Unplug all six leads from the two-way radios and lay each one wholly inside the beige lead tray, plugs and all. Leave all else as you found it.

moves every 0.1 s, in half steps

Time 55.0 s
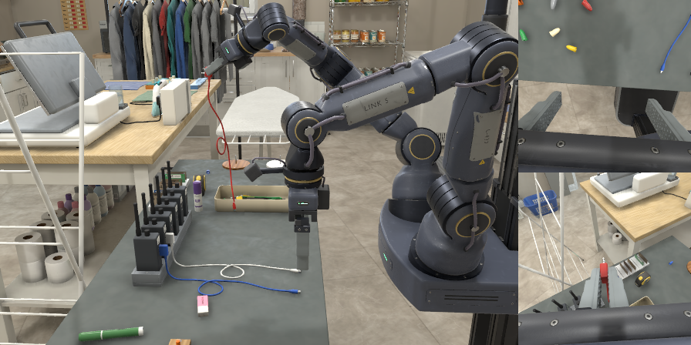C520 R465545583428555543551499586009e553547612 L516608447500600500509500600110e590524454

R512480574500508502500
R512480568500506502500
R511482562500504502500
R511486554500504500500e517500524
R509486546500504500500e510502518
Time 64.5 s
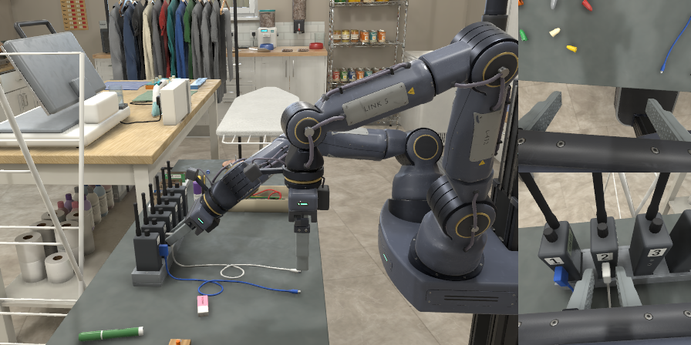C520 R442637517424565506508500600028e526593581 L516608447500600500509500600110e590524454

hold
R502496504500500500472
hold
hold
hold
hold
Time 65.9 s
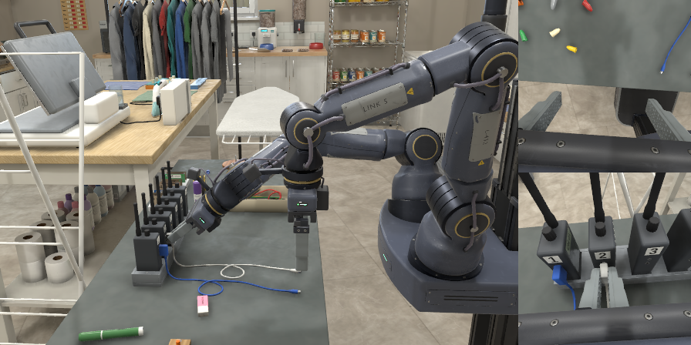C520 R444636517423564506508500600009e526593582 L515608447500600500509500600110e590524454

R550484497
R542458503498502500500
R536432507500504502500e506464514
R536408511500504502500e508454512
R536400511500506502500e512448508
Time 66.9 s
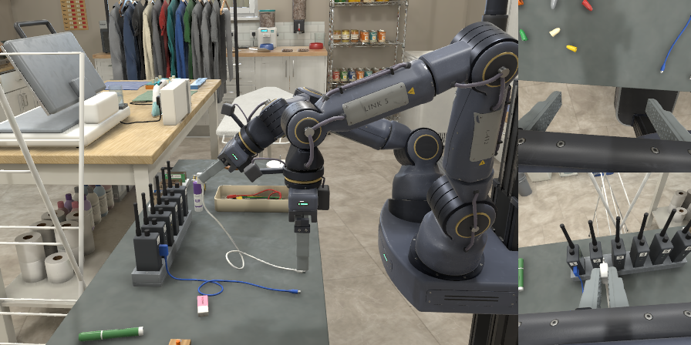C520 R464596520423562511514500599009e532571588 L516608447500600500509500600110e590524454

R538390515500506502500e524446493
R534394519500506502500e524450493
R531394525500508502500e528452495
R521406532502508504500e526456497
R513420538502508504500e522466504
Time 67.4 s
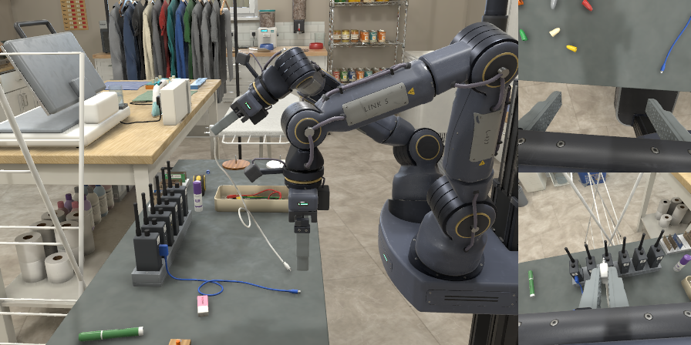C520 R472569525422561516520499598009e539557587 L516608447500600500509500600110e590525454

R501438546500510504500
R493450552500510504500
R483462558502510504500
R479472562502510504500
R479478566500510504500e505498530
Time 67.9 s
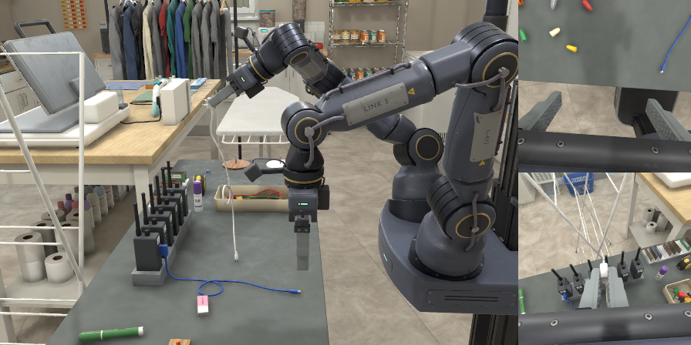C520 R469558539422558524529499596009e543552592 L516608447500600500509500600110e590525454

R484478570500510504500e505500536
R490480570500508502500
R494478574500508502500
R496476586500506504500
R498472598502506504500e523494559
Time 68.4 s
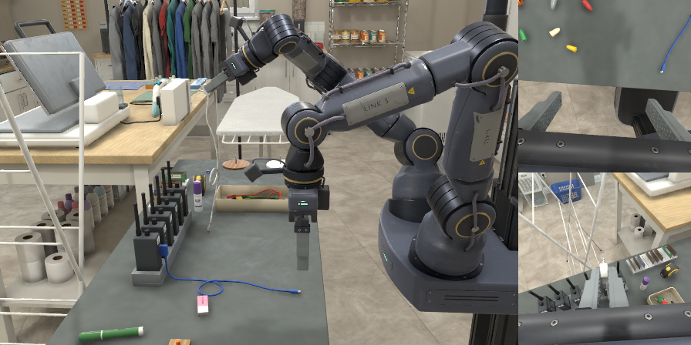C520 R466552558423556529535500594009e547551603 L516608447500600500509500600110e590524454

R502470604502508502500e525496559
R506472598500508502500e527496555
R508474592500506502500e531494553
R510476586500506502500e531496547
R510478580
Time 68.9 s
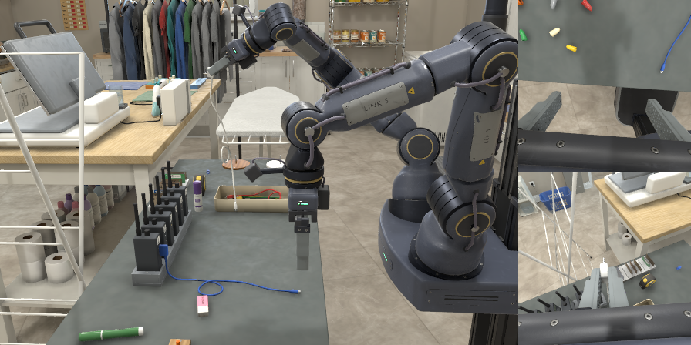C520 R467546583423555534541500591009e555549617 L516608447500600500509500600110e590524454

R508478572502504502500
R507482564502504502500
R507482558500504502500e519500526
R507486550500504502500e514502522
R505488544500504500500e512502516
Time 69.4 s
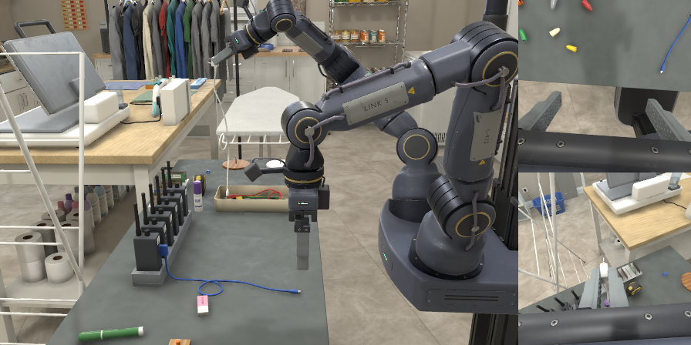C520 R468541599424553537544500590009e561548625 L516608447500600500509500600110e590524454

R505488538
R505490532500502500500
R505492524
R504494518
R504494510
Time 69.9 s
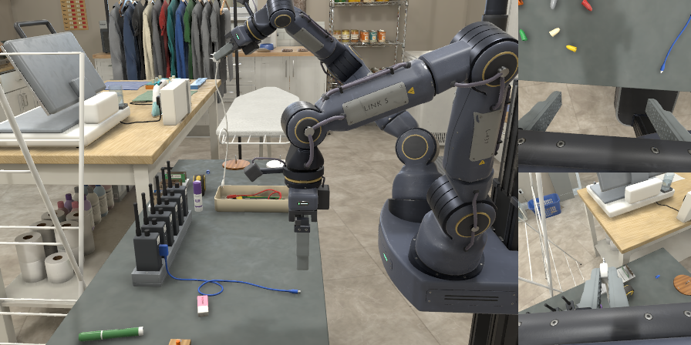C520 R469539606425553538545500589009e564548628 L516608447500600500509500600110e590524454

hold
hold
hold
hold
hold
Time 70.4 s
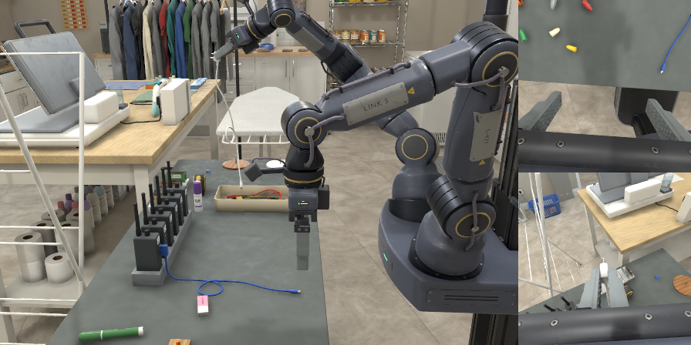C520 R469539607425553538545500589009e564548628 L516608447500600500509500600110e590524454

hold
hold
hold
hold
hold
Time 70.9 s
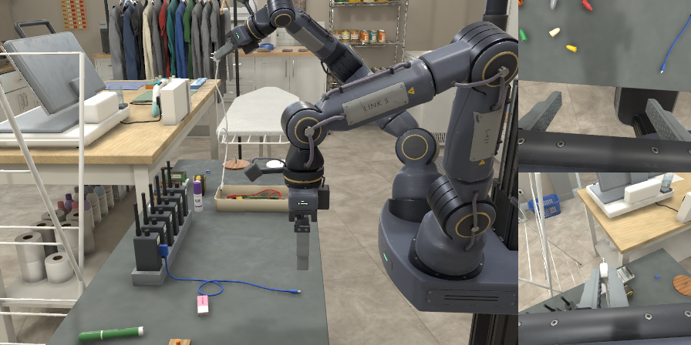C520 R469539607425553538545500589009e564548628 L516608447500600500509500600110e590524454

hold
hold
hold
hold
hold
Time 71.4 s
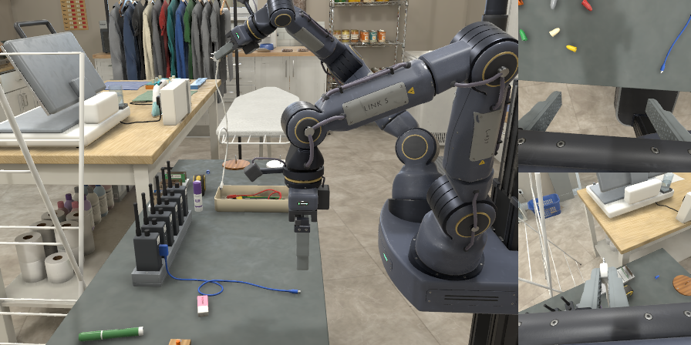C520 R469539607425553538545500589009e564548628 L516608447500600500509500600110e590524454

hold
hold
hold
hold
hold
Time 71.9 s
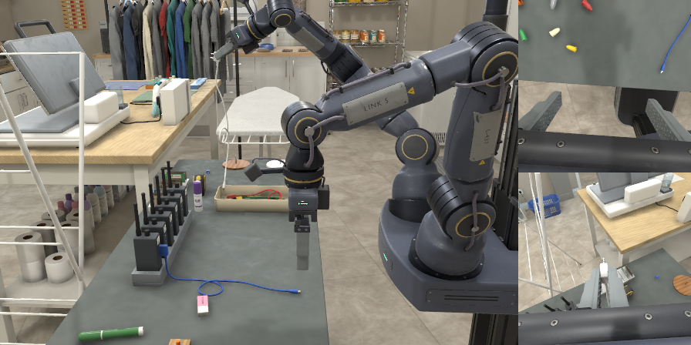C520 R469539607425553538545500589009e564548628 L516608447500600500509500600110e590524454

hold
hold
hold
hold
hold
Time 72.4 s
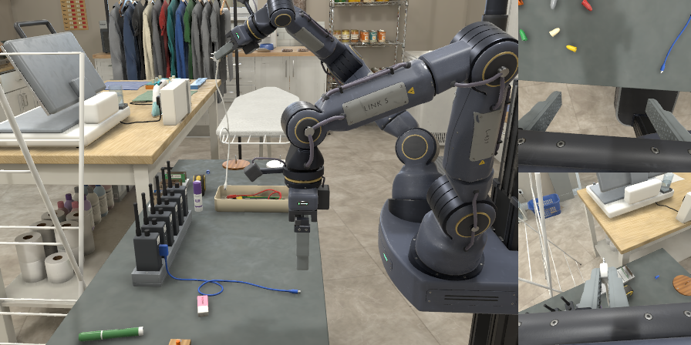C520 R469539607425553538545500589009e564548628 L516608447500600500509500600110e590524454

hold
hold
hold
hold
hold
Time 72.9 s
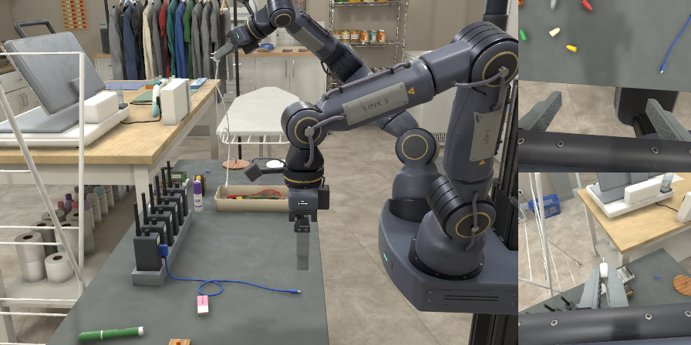C520 R469539607425553538545500589009e564548628 L516608447500600500509500600110e590524454

hold
hold
hold
hold
R504526500500496500500
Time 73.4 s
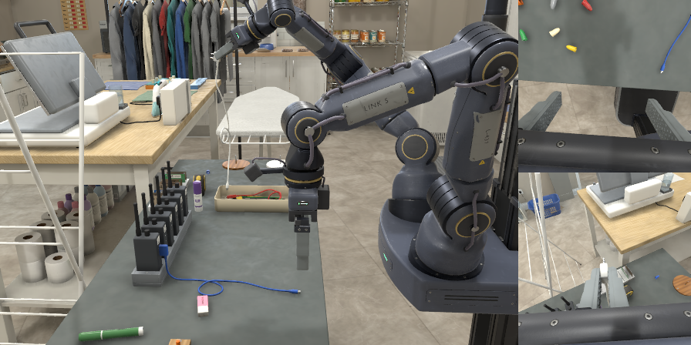C520 R469539607424553538545500589009e564548628 L516608447500600500509500600110e590524454

R504554498500492500500e509524536
R508582496498488498500e511536550
R512598490498486498500e515540552
R522604482502486498500e517536546
R531604473508490496500e513530536
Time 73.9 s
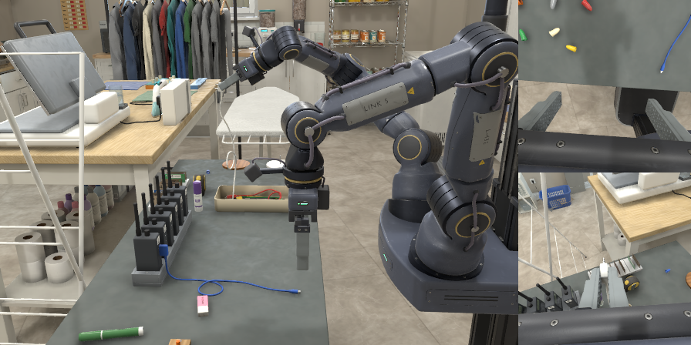C520 R472563604421554530535498594009e568556639 L516608447500600500509500600110e590525454

R537596469510492496500e507522524
R539594467508492494500e504520518
R541598469504486494500e509528524
R541600471502478492500e513538534
R538602481498470490500e521552546
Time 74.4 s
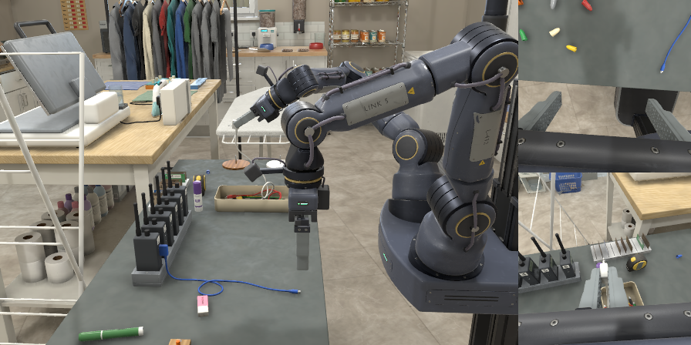C520 R482589596420556523522492597009e571563646 L516608447500600500509500600110e590525454

R532600491498468488500e527560549
R524604511506472484500e525554541
R515604530516478480500e519542530
R499594546522482482500e514534522
R487586556524482483500e512532518
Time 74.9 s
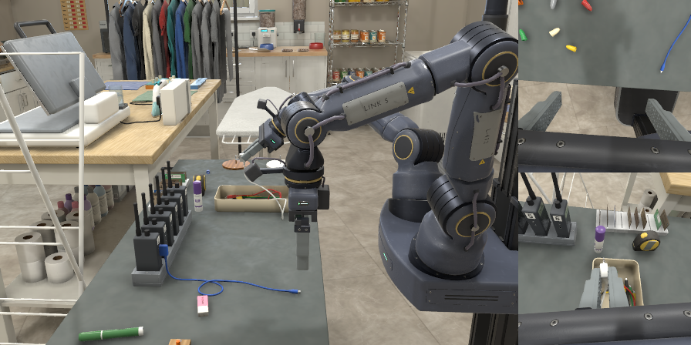C520 R485615602426566512498480598009e576575656 L516608447500600500509500600110e590524454

R477576563526480487500e512530516
R469570563526478491500e508530514
R469566557528476493500e504528510
R475560545526474493500e500524506
R486554522524474491500e494518502
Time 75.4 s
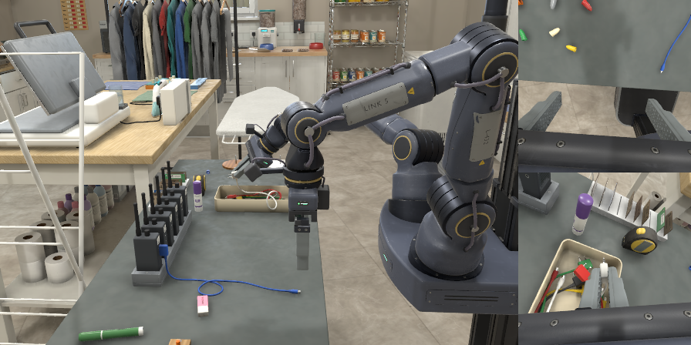C520 R478632615429569513478461589009e578583659 L516608447500600500509500600110e590525454

R498548502522472488500e490508498
R510542478520472486500
R517538466518472486500
R519528464516476488500
R517522470512480490500
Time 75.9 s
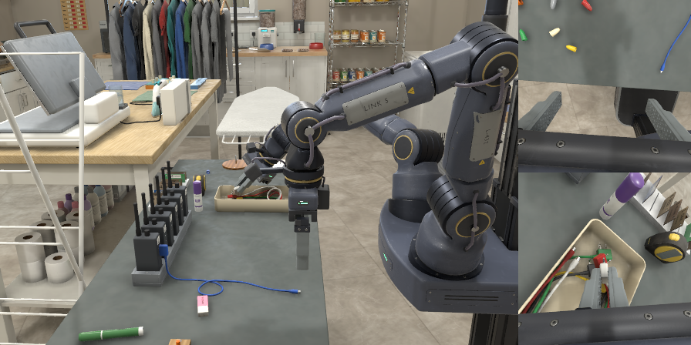C520 R480643610435576508451450572009e575583657 L516608447500600500509500600110e590524454

R510512482508490494500
R504504494
R502502500500500498500
hold
hold
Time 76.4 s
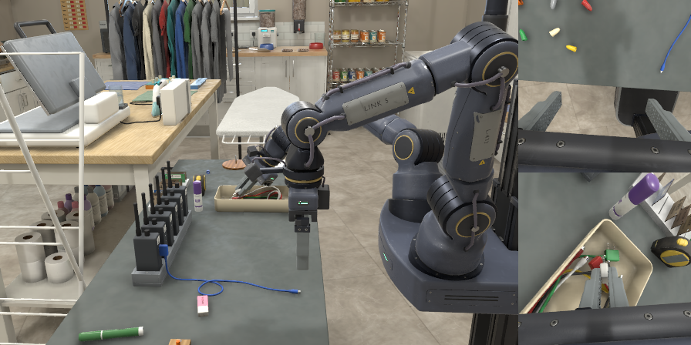C520 R480644608437577508448449569009e573582656 L516608447500600500509500600110e590524454

hold
hold
R502496502498502500519
R506488500
R520470498494504500500
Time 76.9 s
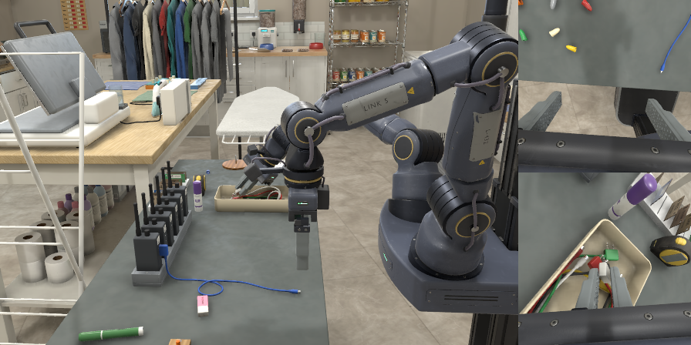C520 R481643608437577508448450570022e574582656 L516608447500600500509500600110e590525454

R534454491490510502500e528478507
R539440471484516506500e522476504
R533440445480518508500e500478492
R504460418482518506500e453494475
R480486398484516506500e415514458
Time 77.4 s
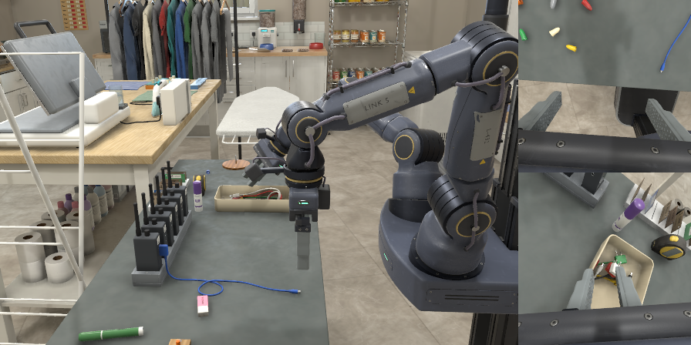C520 R487631598434575506460458581028e574576655 L516608447500600500509500600110e590524454

R464500391484516506500e399522444
R464500389484514506500e401522434
R466500391484514506500e408522430
R466500391484514506500e412524420
R464500391484514506500e420524418
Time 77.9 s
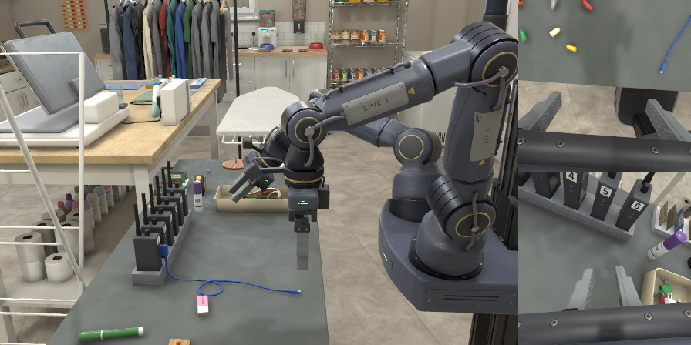C520 R476631567430572505475469592028e549582638 L516608447500600500509500600110e590524454

R466500393484514506500e428524412
R466500391484514506500e434524405
R466500395484514506500e444522405
R466500395484514506500e452522403
R466498393484514506500e458522395
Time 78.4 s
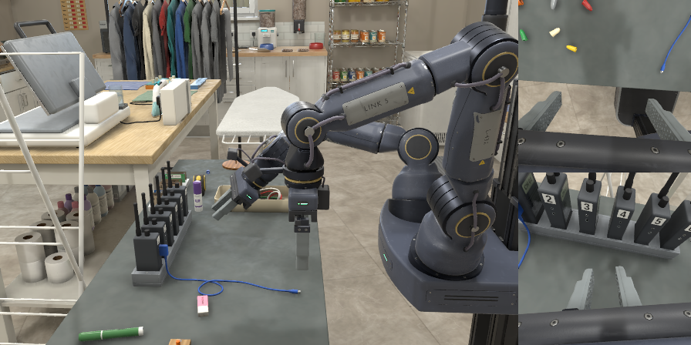C520 R467632542428569505488481597028e533588614 L516608447500600500509500600110e590524454

R466498393486514506500e466522395
R464500393484514506500e474520391
R464500393484514506500e481520386
R464500395484514506500e489520386
R462500405484512506500e498516394
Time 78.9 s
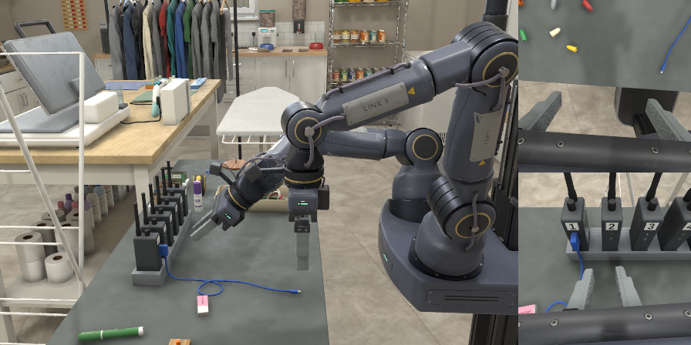C520 R458632514425566506502494600028e526593585 L516608447500600500509500600110e590524454

R458502421486512506500e504520402
R453506453
R449512477496502504500
R446514499
R450512505
